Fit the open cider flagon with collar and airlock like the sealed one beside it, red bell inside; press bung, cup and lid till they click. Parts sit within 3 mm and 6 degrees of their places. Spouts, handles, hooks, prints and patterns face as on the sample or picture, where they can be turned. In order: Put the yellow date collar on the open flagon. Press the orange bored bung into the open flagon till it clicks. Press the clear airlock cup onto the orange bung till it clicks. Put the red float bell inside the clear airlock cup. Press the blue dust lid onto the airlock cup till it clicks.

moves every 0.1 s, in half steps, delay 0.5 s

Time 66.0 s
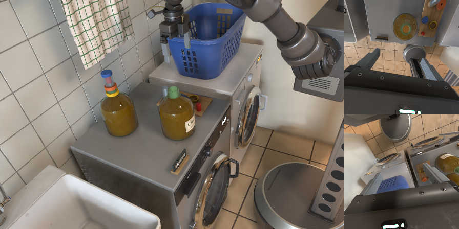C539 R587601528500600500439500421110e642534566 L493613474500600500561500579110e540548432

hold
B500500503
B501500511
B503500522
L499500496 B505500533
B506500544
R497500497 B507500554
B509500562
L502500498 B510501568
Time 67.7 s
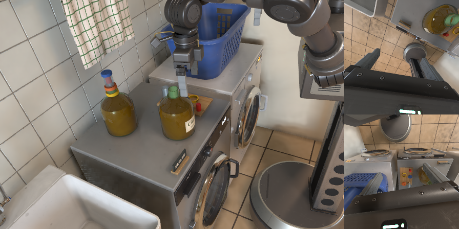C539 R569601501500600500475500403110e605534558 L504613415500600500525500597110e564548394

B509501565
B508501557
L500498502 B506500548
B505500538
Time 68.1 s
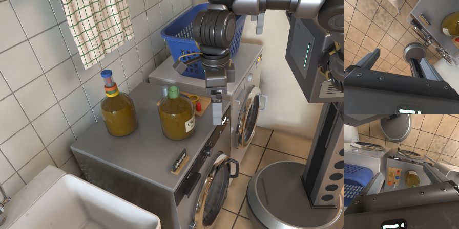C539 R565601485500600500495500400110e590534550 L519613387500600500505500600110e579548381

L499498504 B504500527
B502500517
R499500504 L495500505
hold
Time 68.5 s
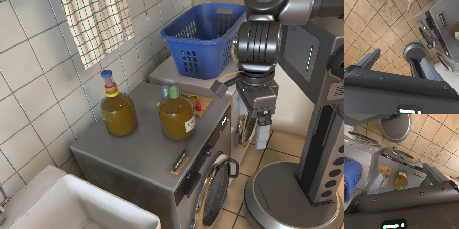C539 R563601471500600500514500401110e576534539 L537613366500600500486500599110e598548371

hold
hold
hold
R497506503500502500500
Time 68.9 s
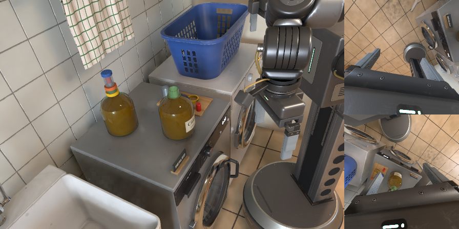C539 R564601465500600500521500402110e570534532 L544613359500600500479500598110e607548368

R494512510500504500500
R484526520500508500500
R474542532500514500496
R461562547500524500500
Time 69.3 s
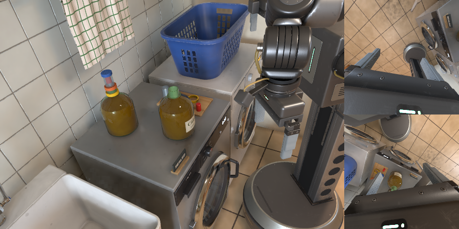C539 R564601466500600500521500402110e570534533 L544613360500600500479500598110e606548368

R453576557500532500490
R447590565500542500500
R443594568500548500491
R442596570500554500500
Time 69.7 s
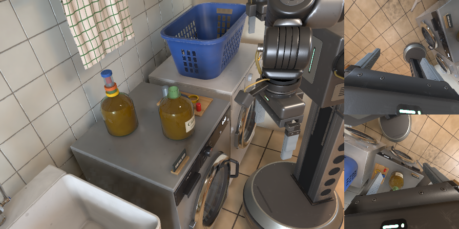C539 R562605468500600500516500401110e567535534 L544613360500600500479500598110e606548368

R443596570500558500493
R444598572500562500500
R442598572500564500494e448562554
R443596570500564502500
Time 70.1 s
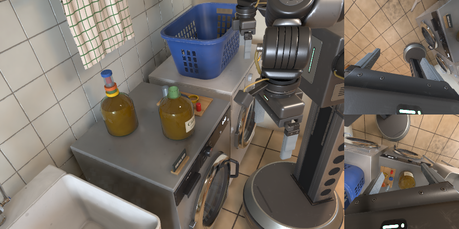C539 R552622480500600500491500400093e552543543 L544613360500600500479500598110e606548368

R443594570500564502500
R443596570500564500500
R442596570500564500500
R442598572500564502500
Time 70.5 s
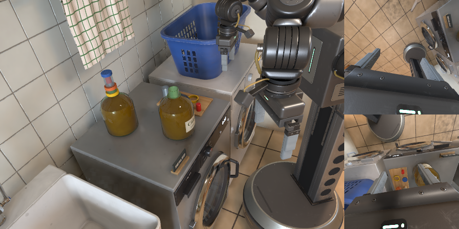C539 R538644496501600500446500416078e535559557 L544613360500600500479500598110e606548368

R443596570500560502497e479572554
R443596570500556500497e485572552
R443594568500552500500
R445592567500548502500
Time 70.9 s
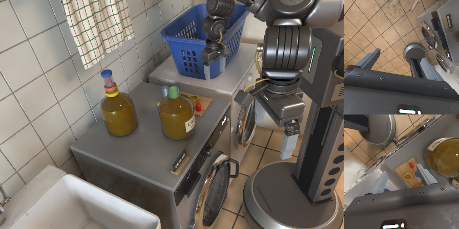C539 R527664510501600500414500448078e526574569 L544613360500600500479500598110e606548368

R448588564500542502500
R455574555500530502500
R464558541500520502500
R475540528500514502500
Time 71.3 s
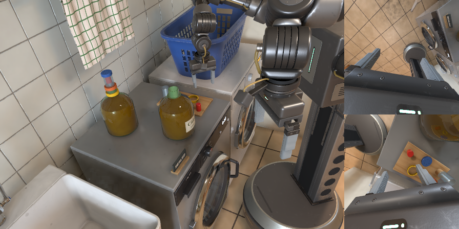C539 R515684525501600500401501487075e523590580 L544613360500600500479500598110e606548368

R485522516500508502500
R493508508
R498502502
hold
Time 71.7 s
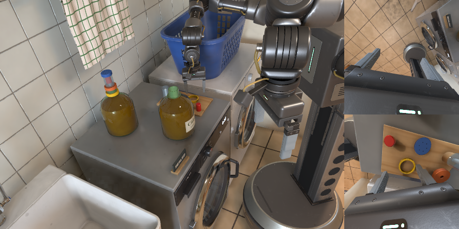C539 R506700536500600500401500510075e522602587 L544613360500600500479500598110e606548368

hold
hold
hold
R500498498
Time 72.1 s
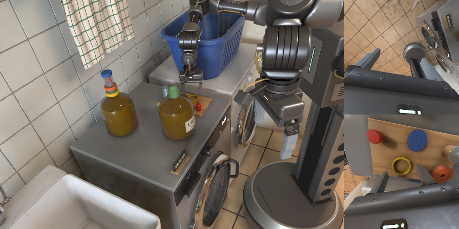C539 R504703539500600500401500514075e522604588 L544613360500600500479500598110e606548368

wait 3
R500504500
R500510498
R502520498
R502526498498500498500
R502530500
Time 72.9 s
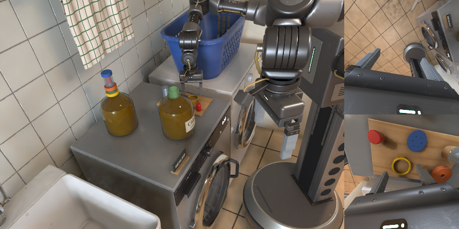C539 R504703538500600500401500514075e522604588 L544613360500600500479500598110e606548368

R500530502e496514493
R500524500
R500514500
hold
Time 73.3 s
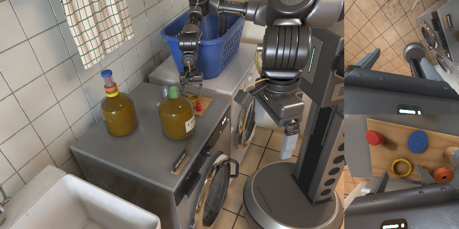C539 R504707538500600500401500514075e522607588 L544613360500600500479500598110e606548368

hold
hold
R500500500500500500475
hold
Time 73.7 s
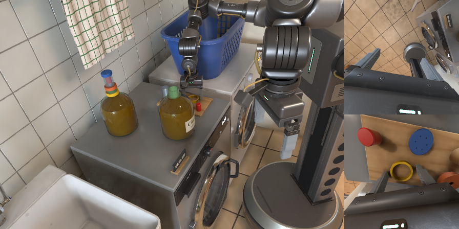C539 R504711538500600499401500514075e521609587 L544613360500600500479500598110e606548368

hold
hold
hold
hold
hold
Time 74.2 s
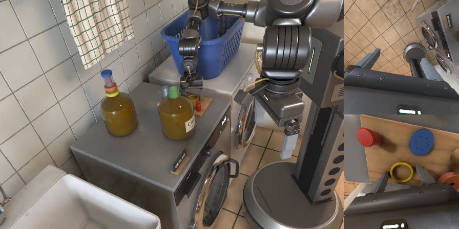C539 R504712538500600499401500514070e521609587 L544613360500600500479500598110e606548368

R500500500500500500490
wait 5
R500494500
R500484500
R500462500
R502440498
R499414494
R496394489
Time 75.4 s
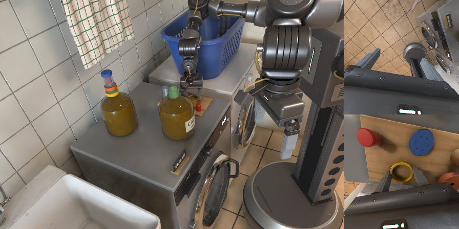C539 R504711538500600499401500514056e521609587 L544613360500600500479500598110e606548368

R494380481
R489374470502502500500e513418477
R484376456502506500500e511416459
R479382443502510500500e514408440
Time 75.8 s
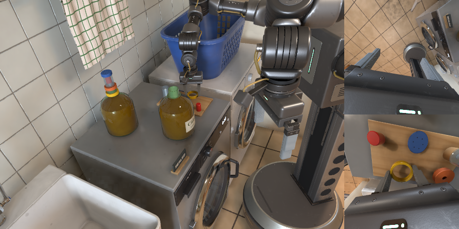C539 R504702537500600499401500514056e522605588 L544613360500600500479500598110e606548368

R474396428500514500500e510420424
R469408413500516500500e506432407
R464430399500520500500e504446389
R458446390500520500500e502462377
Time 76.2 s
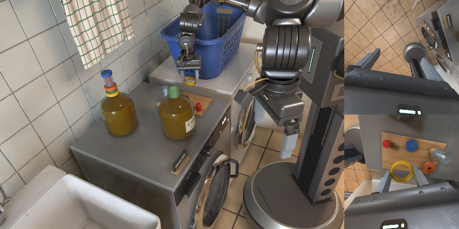C539 R502678533500600500401500515056e525590587 L544613360500600500479500598110e606548368

R457464385500518500500e497486372
R459482388500516500500e496506376
R465498403500514502500
R470506427498510502500
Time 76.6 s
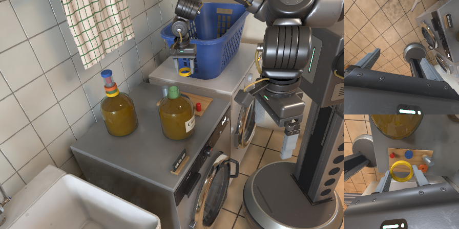C539 R496657517500600500403500525056e527574572 L544613360500600500479500598110e606547368

R479506451
R488506472498502500500
R495502487
hold
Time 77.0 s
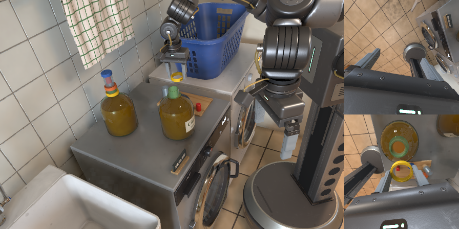C539 R488651494501600500407501537056e527570545 L544613360500600500479500598110e606547368

hold
hold
hold
R500500502
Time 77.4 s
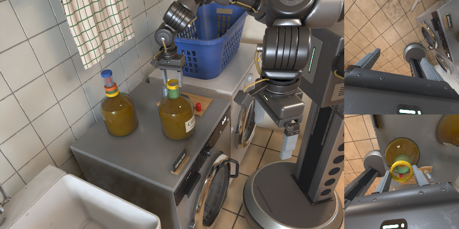C539 R484652485500600499409501541056e527573531 L544613360500600500479500598110e606547368

R501500504
hold
hold
R500500500
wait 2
R500504500
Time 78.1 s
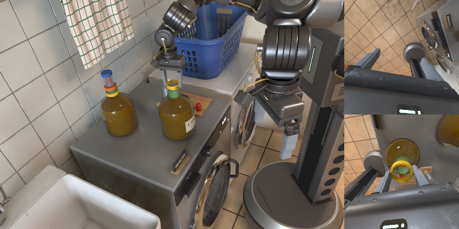C539 R484652485500600499409500540056e527573531 L544613360500600500479500598110e606547368

R498508500
R496514501
R496520501
R498530500
R500534500
R500534500
R500528500
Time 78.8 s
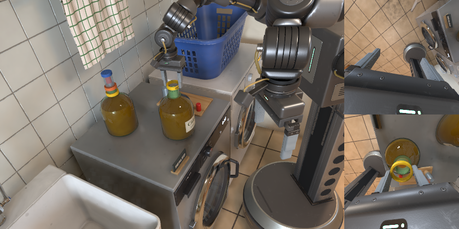C539 R484653485500600499409500540056e527574531 L544613360500600500479500598110e606547368

R500520502
R500512502
hold
hold
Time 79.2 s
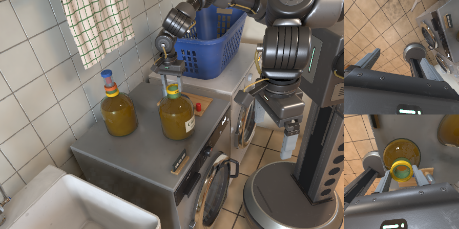C539 R484659485500600500409500540056e525577532 L544613360500600500479500598110e606547368

hold
R500500500500500500515
hold
hold
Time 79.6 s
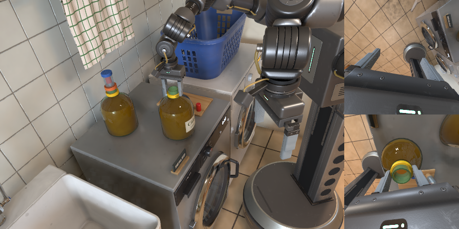C539 R483663485500600499409501540056e524580532 L544613360500600500479500598110e606547368

hold
hold
hold
R500494500
R502486500
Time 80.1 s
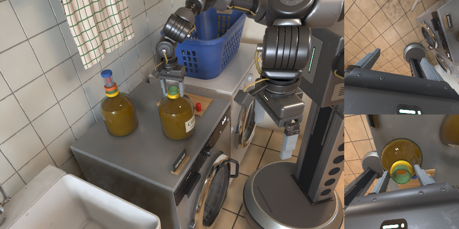C539 R483663485500600499409500540071e524580532 L544613360500600500479500598110e606547368

R502474502
R506468511
R517476539
R528492572
R530512602500498500500
R527528617500496500500
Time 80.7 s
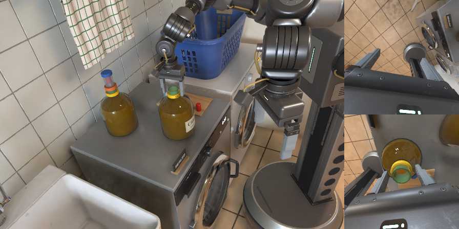C539 R484662485500600499409500540071e524578532 L544613360500600500479500598110e606547368

R517542625500496500500
R507550627502496500500
R493558626502496500500e507526599
R482566623500496498500
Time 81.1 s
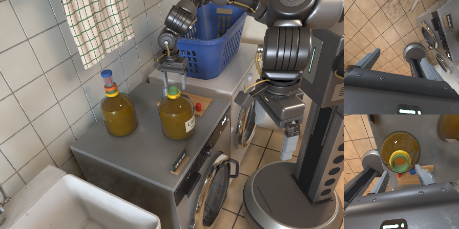C539 R487658492500600500409500540071e524575541 L544613359500600500479499598110e606547368

R470572617500496498500
R462578608500494500500e496566566
R459584593e490578549
R460588578e490580537
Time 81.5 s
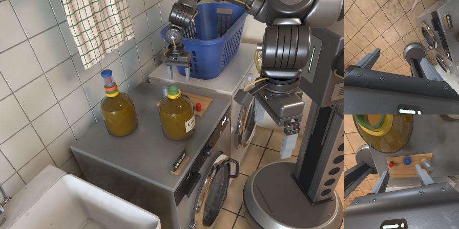C539 R490667520499600500407500538071e524579571 L544613360500600500479500598110e606548368

R466580552502498502500e489566517
R478566531
R488546513500498500500
R495528503
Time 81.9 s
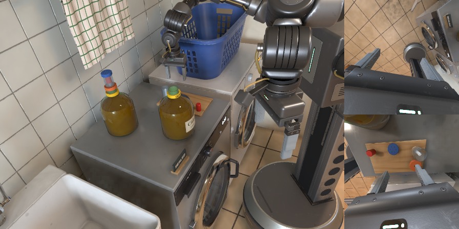C539 R484682543500600499406500534071e524591585 L544613360500600500479500598110e606548368

R498512498
R502504500
hold
hold
